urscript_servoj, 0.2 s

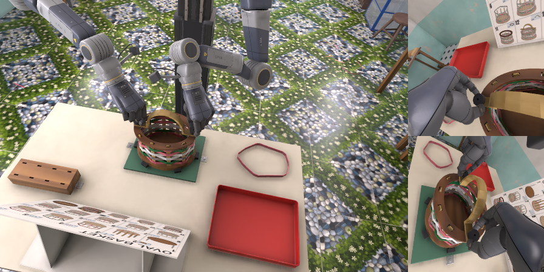R joints 53 76 -112 109 65 -38 7, 416 -88 156, 0 0 -100, 55 84 0, 9, tips 16 31 124, 15 65 125, 6 45 63, -10 43 56, -22 41 51. L joints 21 23 -69 108 -17 -111 77, 419 96 156, 0 0 -100, -80 -59 0, 10, tips 14 -29 124, 15 -64 125, 6 -45 63, -10 -42 56, -22 -42 51. Torso joints 660. Base. Camera 977 170 813, -63 -5 -77, -16 98 7
servoj([0.9289, 1.3302, -1.9535, 1.9018, 1.1333, -0.6569, 0.1226]) # right
rq_move(230) # right
set_thumb([0.016, 0.031, 0.124]) # right
set_index([0.015, 0.065, 0.125]) # right
set_middle([0.006, 0.045, 0.063]) # right
set_ring([-0.010, 0.043, 0.056]) # right
set_little([-0.022, 0.041, 0.051]) # right
servoj([0.3633, 0.3996, -1.1979, 1.8841, -0.2928, -1.9377, 1.3404]) # left
rq_move(229) # left
set_thumb([0.014, -0.029, 0.124]) # left
set_index([0.015, -0.064, 0.125]) # left
set_middle([0.006, -0.045, 0.063]) # left
set_ring([-0.010, -0.042, 0.056]) # left
set_little([-0.022, -0.042, 0.051]) # left
set_torso([0.660])
set_base([0.000, 0.000, 0.0000])

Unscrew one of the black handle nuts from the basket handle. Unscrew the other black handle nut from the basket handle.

servoj([0.9316, 1.3196, -1.9550, 1.9034, 1.1094, -0.6609, 0.1447]) # right
rq_move(255) # right
set_thumb([0.016, 0.037, 0.122]) # right
set_index([0.017, 0.058, 0.123]) # right
servoj([0.3782, 0.3902, -1.2086, 1.8880, -0.2970, -1.9244, 1.3267]) # left
rq_move(255) # left
set_thumb([0.016, -0.036, 0.122]) # left
set_index([0.016, -0.058, 0.124]) # left
set_middle([0.006, -0.044, 0.063]) # left
set_ring([-0.011, -0.042, 0.056]) # left
